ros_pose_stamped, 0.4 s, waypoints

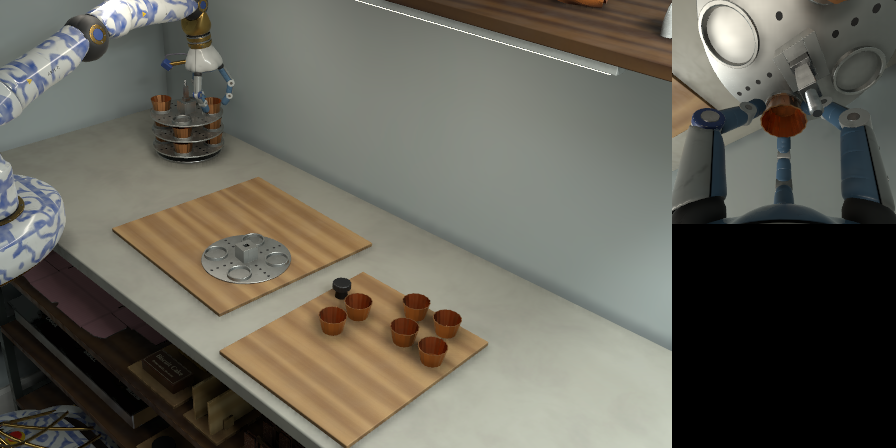R 721 133 139, 11 -8 -99, 89 45 6, 48, tips 0 -32 146, 28 15 146, -28 16 146. Base. Camera -447 -1431 917, 63 60 -50, 70 -71 4
pose: {position: {x: 0.7205, y: 0.1328, z: 0.1387}, orientation: {x: 0.524, y: 0.849, z: -0.007, w: 0.068}}
gripper: {position: 0.0476}
thumb: {thumb_x: 0.0000, thumb_y: -0.0322, thumb_z: 0.1461}
index: {index_x: 0.0276, index_y: 0.0147, index_z: 0.1460}
middle: {middle_x: -0.0277, middle_y: 0.0157, middle_z: 0.1460}
base: {forward: 0.0000, left: 0.0000, turn_left: 0.000}

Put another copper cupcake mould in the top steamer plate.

gripper: {position: 0.0598}
thumb: {thumb_x: 0.0000, thumb_y: -0.0380, thumb_z: 0.1461}
index: {index_x: 0.0326, index_y: 0.0182, index_z: 0.1460}
middle: {middle_x: -0.0328, middle_y: 0.0187, middle_z: 0.1461}
base: {forward: 0.0000, left: 0.0002, turn_left: 0.000}
